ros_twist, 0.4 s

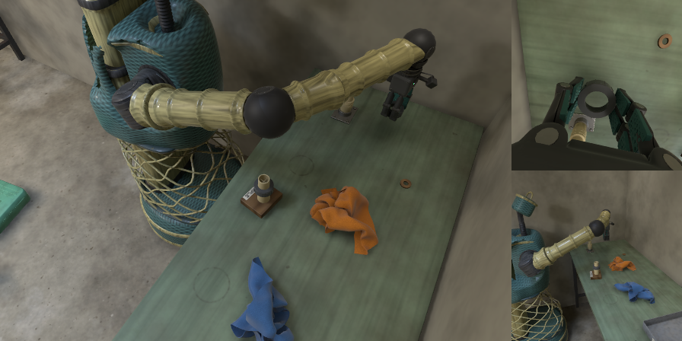R 772 164 134, 1 1 -100, -19 -98 -1, 54. Base. Camera 810 -811 1003, -29 51 -81, 88 48 -1

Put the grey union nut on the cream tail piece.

twist: {linear: {x: -0.223, y: 0.052, z: 0.043}, angular: {x: 0.00, y: -0.01, z: 0.61}}
gripper: {position: 0.045}
cmd_vel: {linear: {x: 0.000, y: 0.000}, angular: {z: 0.000}}
